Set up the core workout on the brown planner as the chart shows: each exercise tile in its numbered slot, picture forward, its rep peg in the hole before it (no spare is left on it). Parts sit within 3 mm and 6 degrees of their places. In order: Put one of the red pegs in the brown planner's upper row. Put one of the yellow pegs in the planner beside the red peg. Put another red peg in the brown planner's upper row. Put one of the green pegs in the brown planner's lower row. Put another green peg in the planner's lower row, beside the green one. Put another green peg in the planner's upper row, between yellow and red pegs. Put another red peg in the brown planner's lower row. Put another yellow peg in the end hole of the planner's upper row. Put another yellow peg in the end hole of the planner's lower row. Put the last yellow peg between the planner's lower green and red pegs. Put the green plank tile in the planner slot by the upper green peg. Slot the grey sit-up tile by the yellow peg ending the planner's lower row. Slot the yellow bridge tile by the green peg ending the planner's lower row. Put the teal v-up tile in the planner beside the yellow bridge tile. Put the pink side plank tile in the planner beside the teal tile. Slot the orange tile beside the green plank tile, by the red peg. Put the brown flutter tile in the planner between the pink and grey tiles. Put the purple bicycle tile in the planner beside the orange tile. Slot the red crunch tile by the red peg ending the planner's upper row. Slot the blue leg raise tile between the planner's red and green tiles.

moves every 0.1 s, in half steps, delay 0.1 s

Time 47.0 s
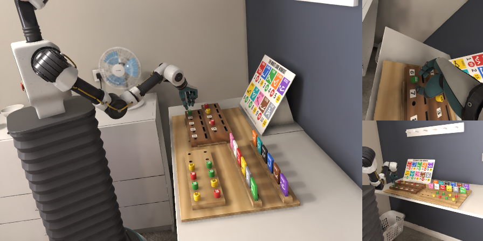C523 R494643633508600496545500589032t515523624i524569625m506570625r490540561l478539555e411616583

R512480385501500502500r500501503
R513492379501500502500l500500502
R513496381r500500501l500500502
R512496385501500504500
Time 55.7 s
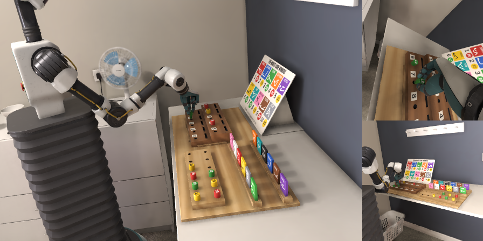C523 R494646619507600495544501590014t514531625i524557625m507561626r490542556l478541551e412621573

R498512499
R498514499
R496510499
hold
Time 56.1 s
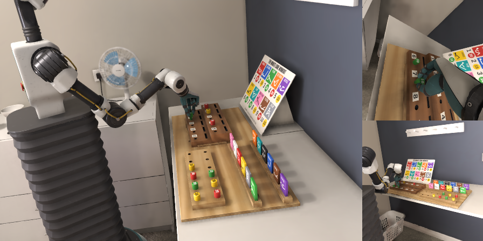C523 R494649619507600495544502590014t515531624i524558625m507561626r490542556l478541551e411622573

hold
R498496501
hold
R498502501
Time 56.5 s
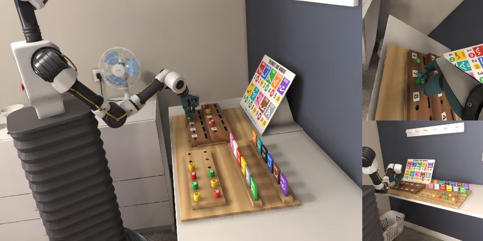C523 R494650619507600495544502590014t515531624i524558625m507561626r490542556l478541551e411622573

R498512501
R498516499t500504500i500499500m500497499
R498510499t500500501i500499500m500499500
R498502501t500498500i500502500m500502500
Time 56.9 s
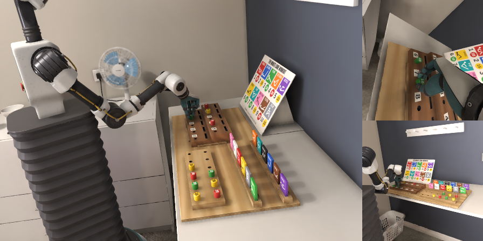C523 R494652619507600495544502590015t515530624i524558625m507561626r490542556l478541551e411622573

Rt500496499i500505500m500504500
R496486501t500493499i500511500m500509499r500499502l500499501
R498462499i500510500r500497503l501497503
R502440484t500498500i500506500m500504500r500498506l501498505
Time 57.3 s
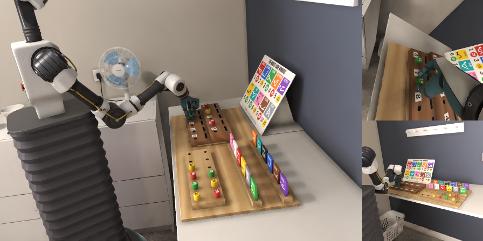C523 R494651619507600495544502590027t515525624i524566625m507567625r490542557l478541552e410622573

R508430458500498500500r500499504
R515442425501496502500r500500503
R522462400501494502500r500500502l500500502
R524484384501494504500r500500502
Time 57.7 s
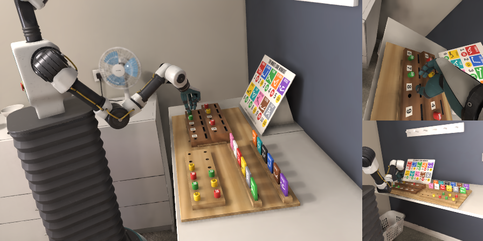C523 R496640608507600495542501591030t515524624i524569625m507569626r490540562l479539556e415622568

R524494384501494504500r500500502l500500502
R524496384503494503500r500500502
R524496386503492503500r500500502l501500502
R525498382501492502500
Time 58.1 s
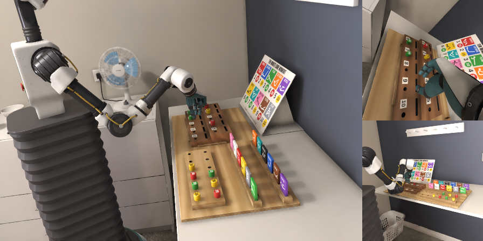C523 R502639585505600497538501592030t515524624i524569625m507569626r490540565l478539558e423622544

R524500384501494504500
R525504382503494505500
R524508384503494503500
R522516400502494501500
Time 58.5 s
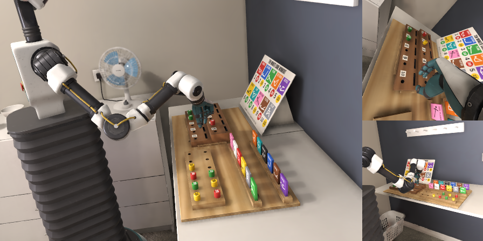C523 R507640561502600498533501594030t515524624i524569625m507569626r490540566l479539559e427614520

R514524427502496501500
R508522458
R501510482
hold
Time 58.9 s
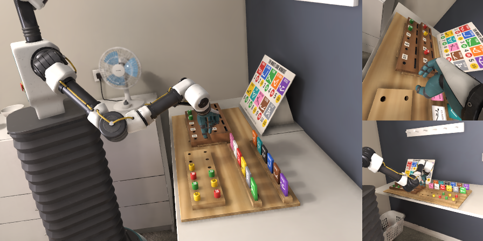C523 R510644547502600500531500595030t515524624i524569625m507569626r490540566l479539559e427609509

hold
hold
R498498501 B500499499
B499493491
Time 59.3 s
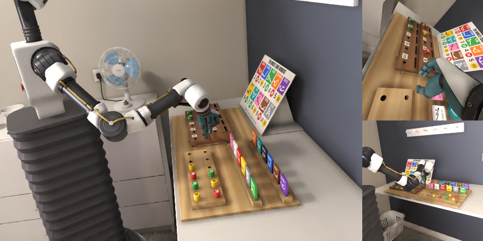C523 R510644547502600500531500595030t515524624i524569625m507569626r490540566l479539559e427608508

B498483478
B497473464
B497467456
B496466455
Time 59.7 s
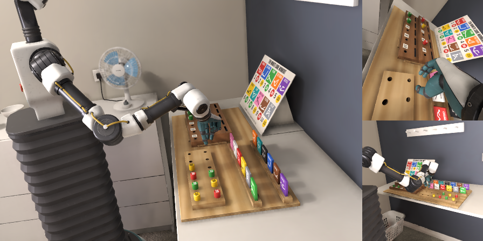C523 R510644529502600499538500592030t515524624i524569625m507569626r490540566l479539559e425608498

B497470461
B498480474
hold
hold
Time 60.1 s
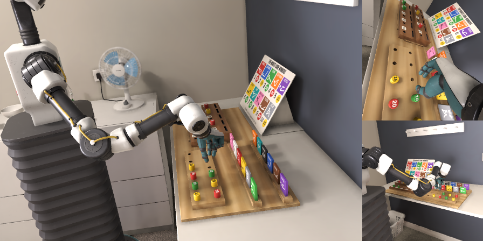C523 R509645501502600500547499588030t515524624i524569625m507569626r490540566l479539559e420608479

hold
hold
R500500492499500502500
hold
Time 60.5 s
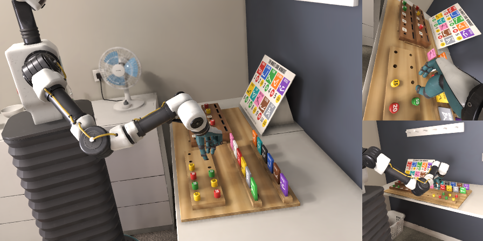C523 R508644504502600499547500589030t515524624i524569625m507569626r490540566l479539559e420609479

hold
hold
hold
hold
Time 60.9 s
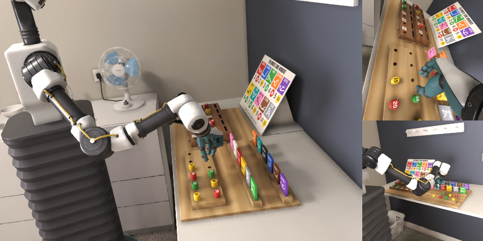C523 R508645503501600499547501588030t515524624i524569625m507569626r490540566l479539559e421608479

R500496479500498500500
R501498452
R502498434502498501500
R501502438502496501500
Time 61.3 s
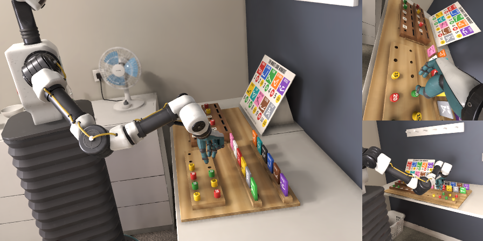C523 R509645499501600499546501589030t515524624i524569625m507569626r490540566l479539559e421607478

R501506461
R499512487
R497510503
R497504503
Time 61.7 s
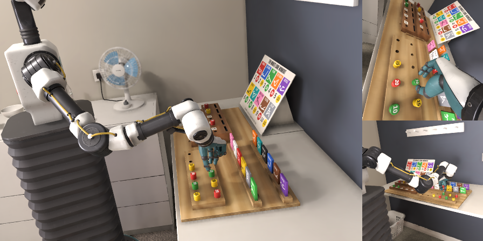C523 R509647490500600500544500590030t515524624i524569625m507569626r490540566l479539559e422604475

hold
hold
hold
R498512501
R498526501t500504500i500495500m500494499
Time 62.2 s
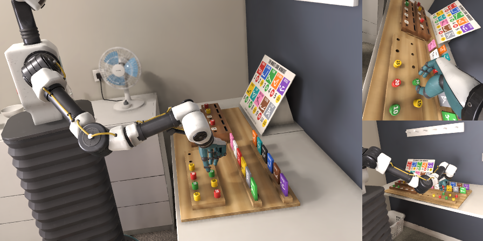C523 R509648490500600500544500590030t515524624i524569625m507569626r490540566l479539559e422604475

R498530501499500502500
R498522501i500495500m500494500
R498510501500500500500t500503500i500495500m500495500
Rt500503500i500495500m500496500
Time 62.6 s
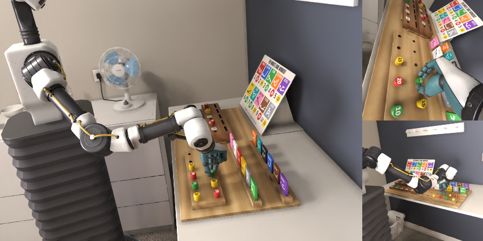C523 R509653490500600500544500590022t515528624i524564625m507564625r490540566l479539559e422605478

Rt500503500i500495500m500495500
Rt500499500i500495500m499500500
Rt500502500i500499500m499499500
R498494501t500507499i499498499m499498499r500500499l500500499
